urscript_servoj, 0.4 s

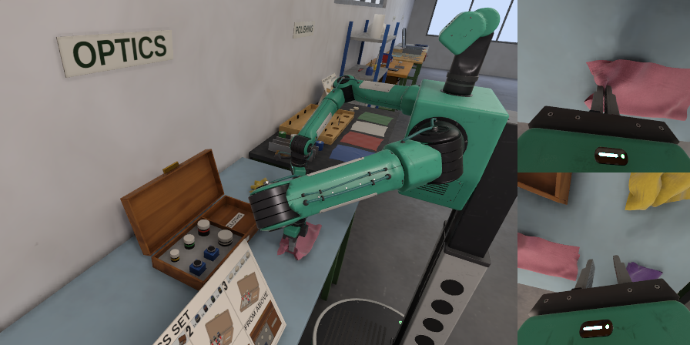R joints 87 25 -119 103 -101 61 -129, 515 -87 117, 1 0 -100, 50 -87 0, 36. L joints 71 40 -117 113 -123 62 -94, 412 171 28, 0 0 -100, 1 -100 0, 4. Torso joints 777. Base. Camera 155 1040 829, 38 -79 -48, -88 -46 6
servoj([1.5155, 0.4414, -2.0705, 1.7934, -1.7645, 1.0684, -2.2493]) # right
rq_move(171) # right
servoj([1.2323, 0.6899, -2.0489, 1.9766, -2.1477, 1.0777, -1.6328]) # left
rq_move(246) # left
set_torso([0.777])
set_base([0.000, 0.000, 0.0000])

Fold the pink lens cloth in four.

servoj([1.3226, 0.7580, -2.0188, 2.0900, -2.0725, 1.1487, -1.6505]) # left
rq_move(255) # left
set_base([0.000, 0.000, -0.0001])
